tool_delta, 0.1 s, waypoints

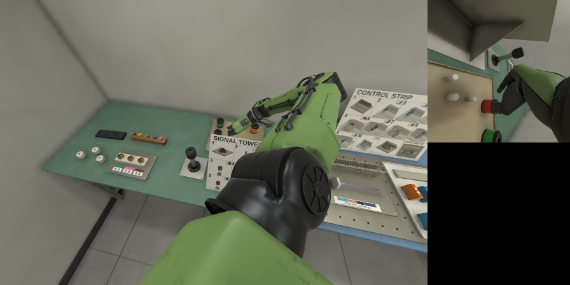R 104 620 523, -37 85 38, -76 -4 -65, 16, tips 15 25 124, 15 69 125, 7 44 74, -10 40 66. Base. Head -52 54. Camera 734, 0 81 59, 100 0 0

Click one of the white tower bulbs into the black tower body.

R504498500500501500501t500499500i500500500m500500500r500500500 B500500500 E501500
